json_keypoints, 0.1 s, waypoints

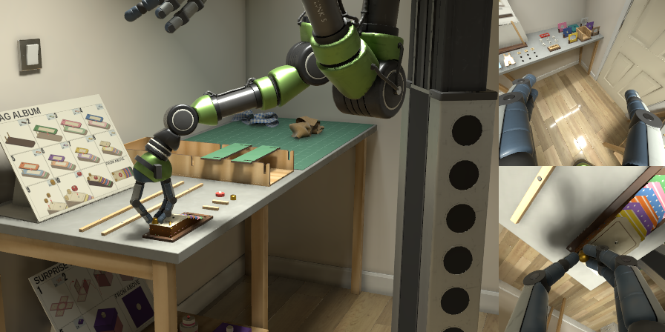R 521 -120 49, 1 0 -100, -94 -35 -1, 7, tips 0 -13 145, 12 10 146, -12 13 147. L 489 419 523, 76 31 -57, 38 -92 1, 126, tips 0 75 145, 12 -74 147, -12 -74 147. Base. Camera 447 1435 547, -9 -97 -24, -100 10 0
{"right": {"points": [520.7, -120.5, 169.3, 534.0, -115.7, 49.4, 508.9, -125.1, 49.3], "thumb": [0.0, -12.6, 144.7], "index": [11.5, 10.3, 146.3], "middle": [-11.5, 12.5, 146.6]}, "left": {"points": [397.7, 381.9, 590.8, 517.4, 351.3, 523.8, 461.6, 486.3, 521.8], "thumb": [0.0, 75.2, 145.4], "index": [11.5, -74.1, 146.5], "middle": [-11.5, -74.1, 146.5]}, "base": [0.0, 0.0, 0.000]}

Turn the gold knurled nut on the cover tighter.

{"right": {"points": [521.3, -120.8, 169.2, 531.1, -117.0, 49.2, 512.5, -124.5, 49.1], "thumb": [0.0, -8.7, 143.9], "index": [11.5, 8.0, 145.7], "middle": [-11.5, 7.8, 144.7]}, "left": {"points": [398.6, 382.5, 591.6, 517.8, 351.9, 523.9, 461.5, 486.6, 521.4]}, "base": [0.0, -0.1, 0.000]}
